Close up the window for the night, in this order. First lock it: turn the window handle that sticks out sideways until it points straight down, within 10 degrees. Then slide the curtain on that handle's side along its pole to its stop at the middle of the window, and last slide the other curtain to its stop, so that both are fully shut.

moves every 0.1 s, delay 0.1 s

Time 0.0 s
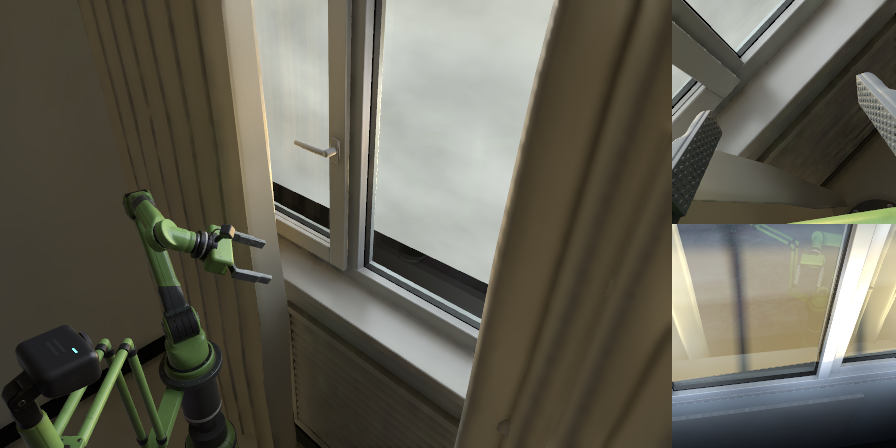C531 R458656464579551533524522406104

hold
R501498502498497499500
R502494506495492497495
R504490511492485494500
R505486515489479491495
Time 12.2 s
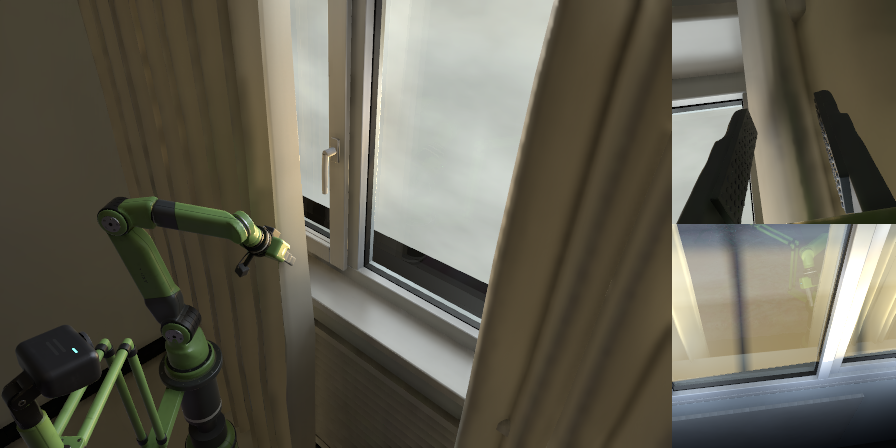C531 R469671485533576556414500550042

R543499456501511500490
R543500457500510499490
R543500456500510499490
R543500456500511499490
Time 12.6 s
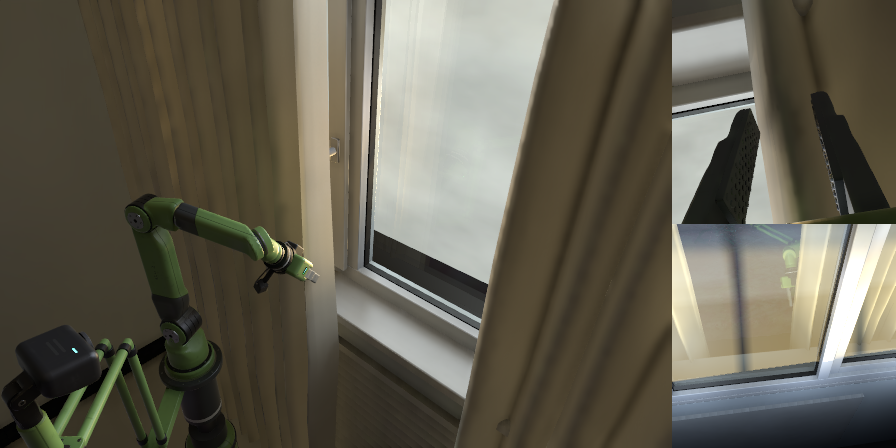C531 R487671467540576552421500562038

R542500457501511499500
R541500458501511499500
R538500461500510499500
R533500466500508500490
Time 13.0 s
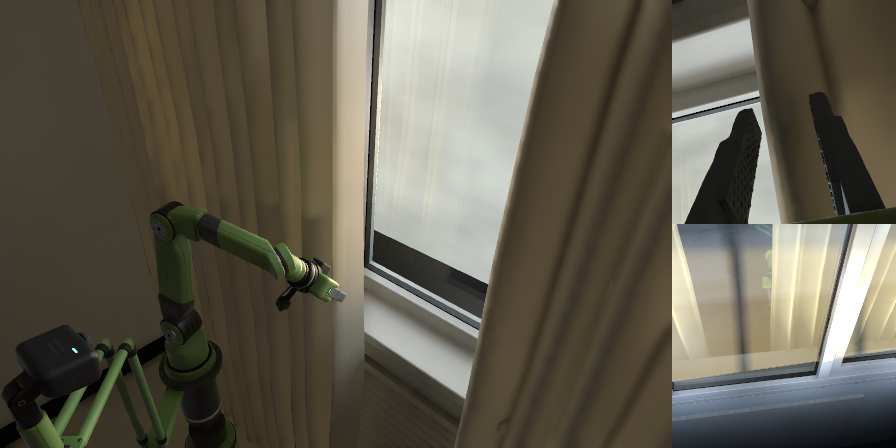C531 R504671450548575547430500572036

R524500475500507500500
R516500483
R508500491
R503500496500502500500
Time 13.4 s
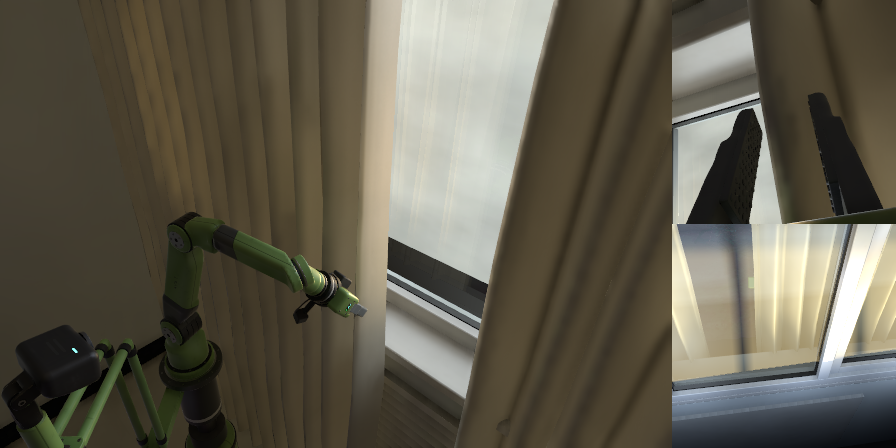C531 R515671439551574543436500577035

R499500500
hold
hold
R499500500
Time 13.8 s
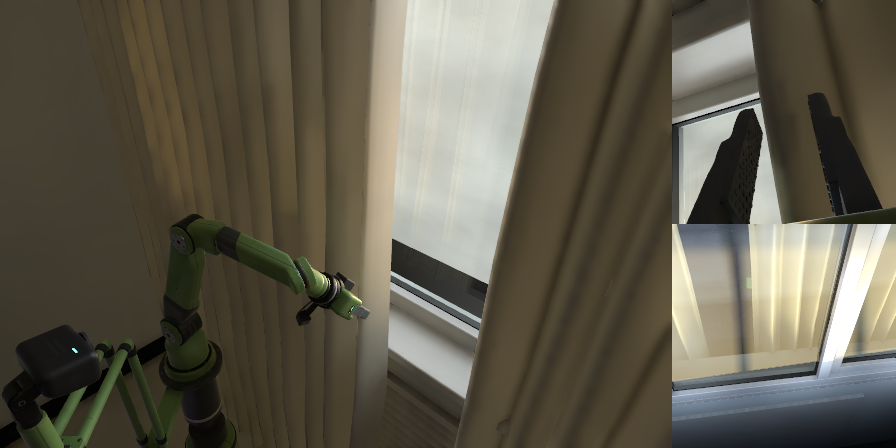C531 R516671438552574542437500578035

R501500498
R503500496
R503500496
R503500496
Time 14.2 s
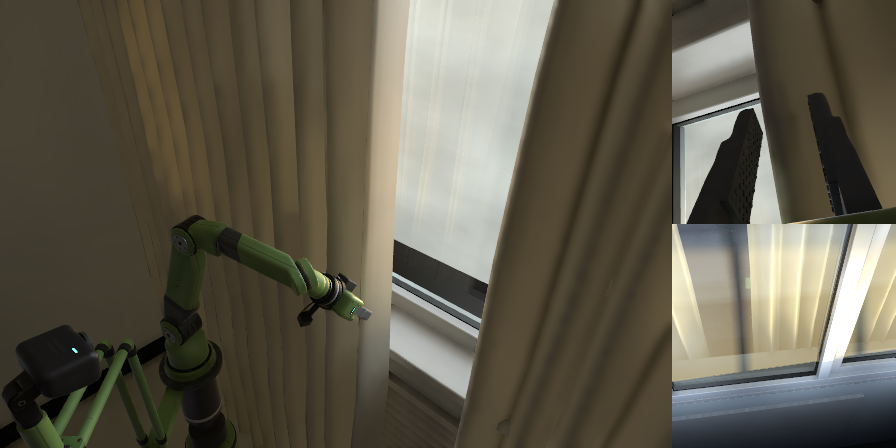C531 R517671437552574542437500578034

R503500496
R503500496
R503500496
R503500496
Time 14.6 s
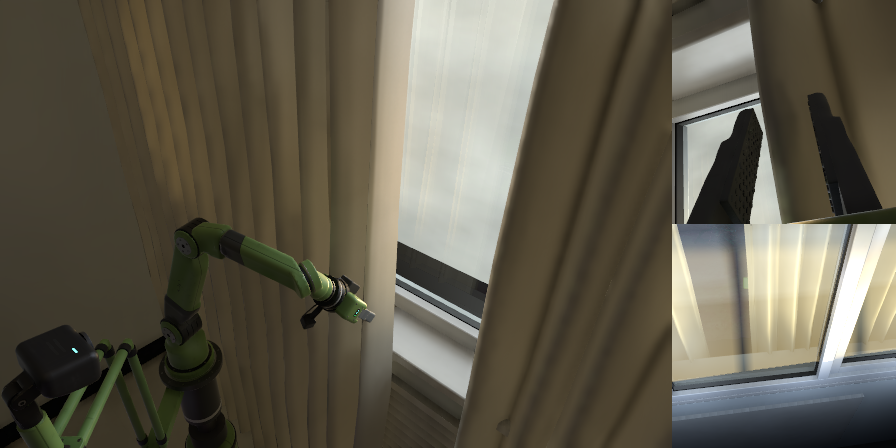C531 R519671436552574542437500578034

R503500496
R503500496
R503500496
R504500496
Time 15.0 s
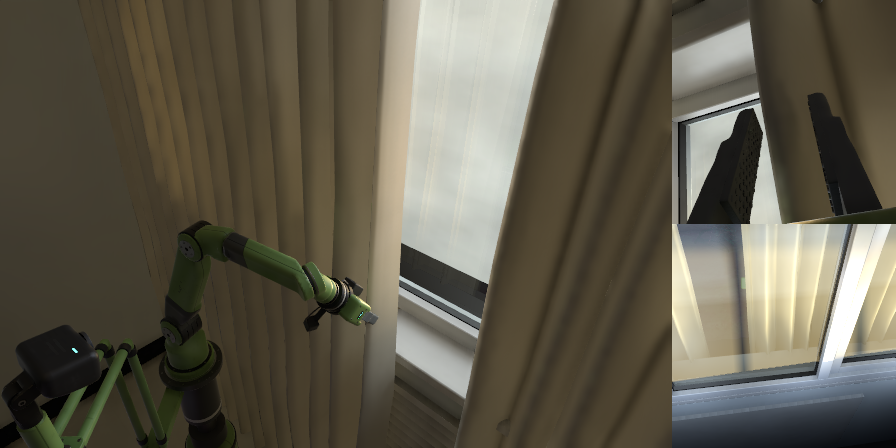C531 R520671434552574542437500578034

R504500495
R503500496
R503500496
R503500496
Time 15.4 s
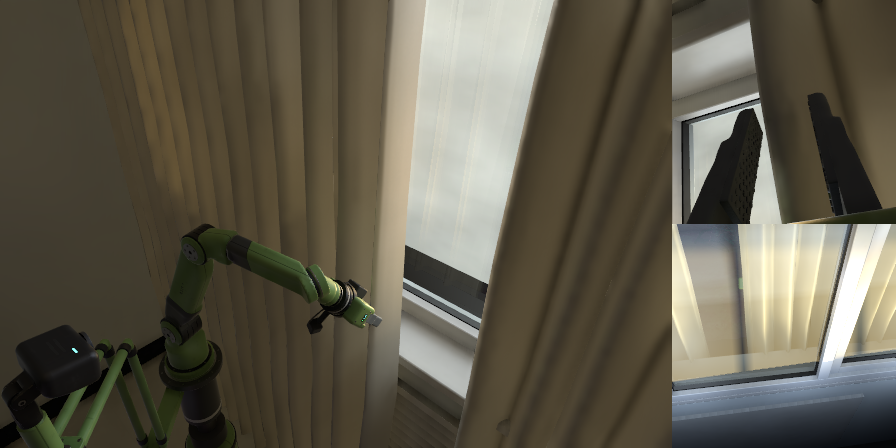C531 R522671432552574542437500578034

R504500495
R504500495
R504500495
R503500496
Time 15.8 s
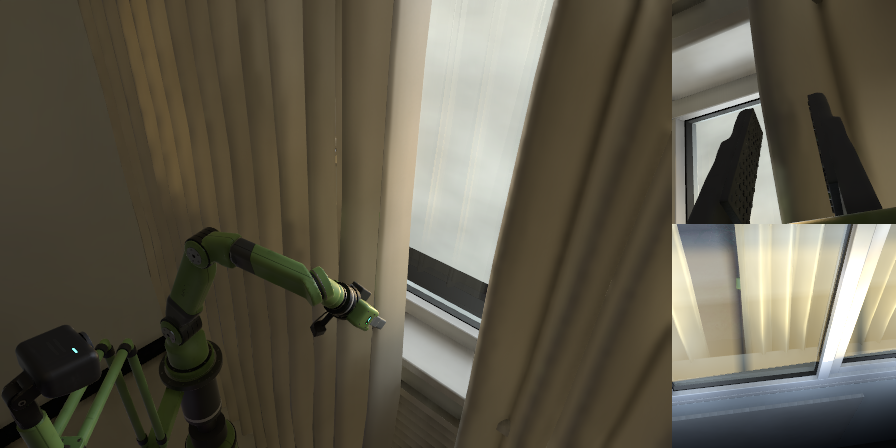C531 R524671431552574542437500578034

R500500500500500500500
hold
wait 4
R499500499499501500521
R499500498
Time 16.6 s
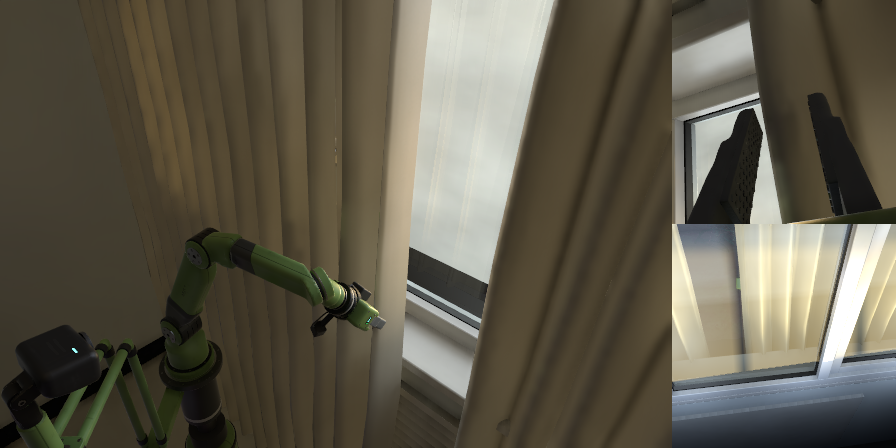C531 R524671431552574543437499577034

R497500496
R495501495500501500531
R491505489
R488510482500500500523
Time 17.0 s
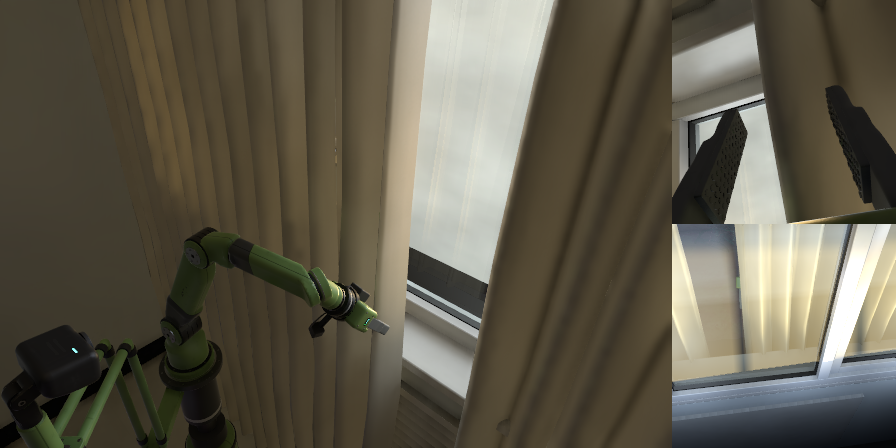C531 R523671429552575542438500578065

R489516476500501499500
R494520474501503499511
R507524474501507498500
R520527475501511497500
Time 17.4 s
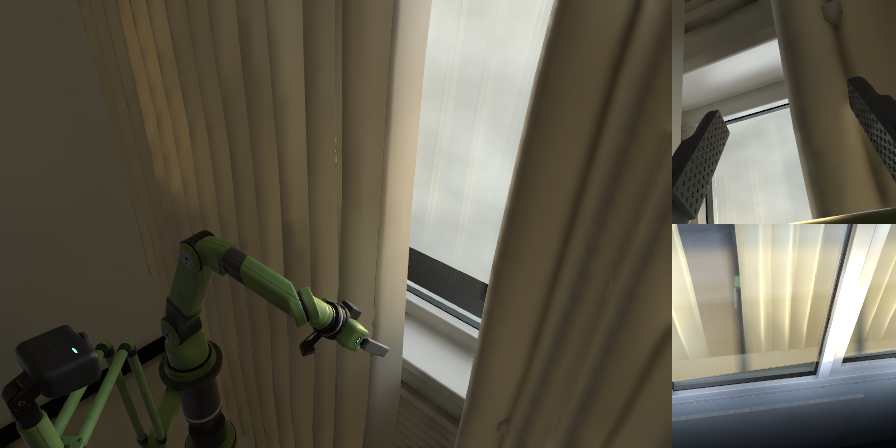C531 R519677420554574541439500579091

R531531474502513496500
R535533473502515496500
R537534472502516495500
R537533473502516495500
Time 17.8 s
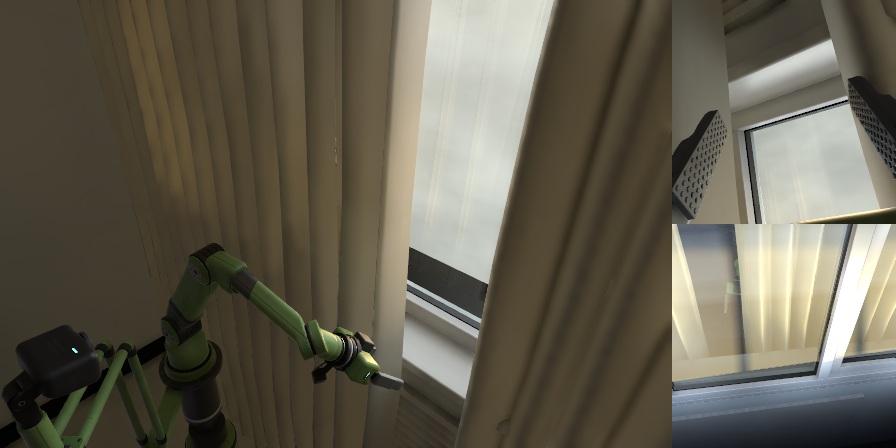C531 R530689410563570533454501589091

R538535472502516495500
R539534473501515495500
R540532475501514495500
R542530479501512496500
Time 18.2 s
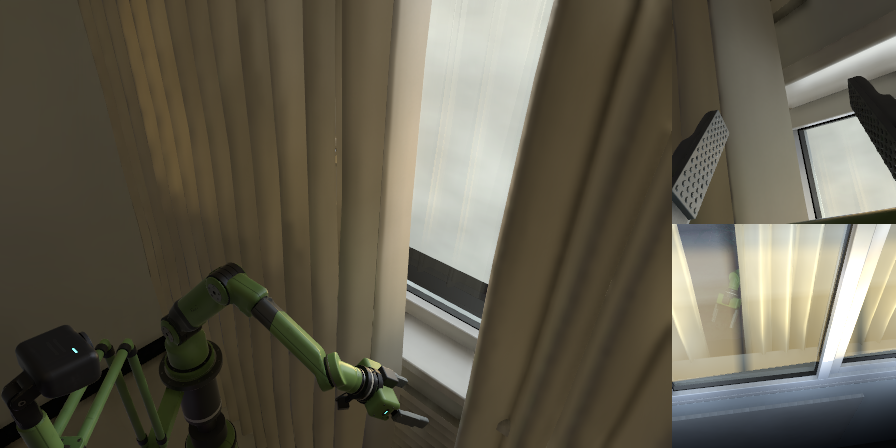C531 R545703399573565520473500596091

R543525487501508497500
R541519496
R533513500
R524508502500501500460
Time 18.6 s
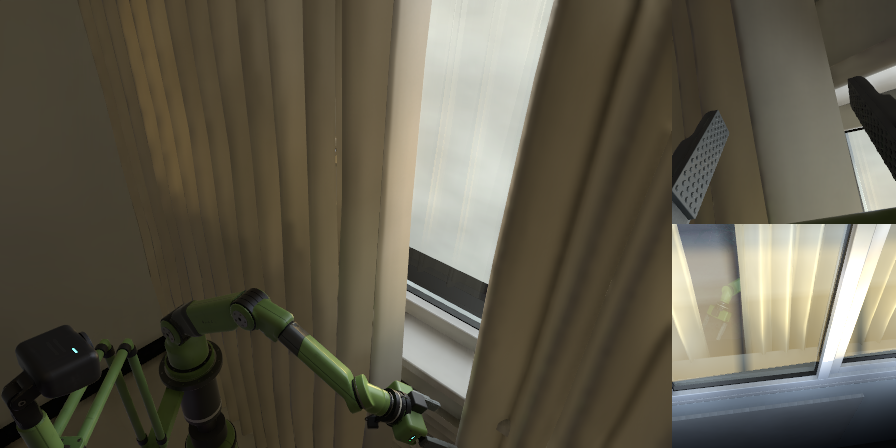C531 R561714393578562512485500599091

R516503501500501500460
R510500501500500499460
R505500501
R502499501500500500460
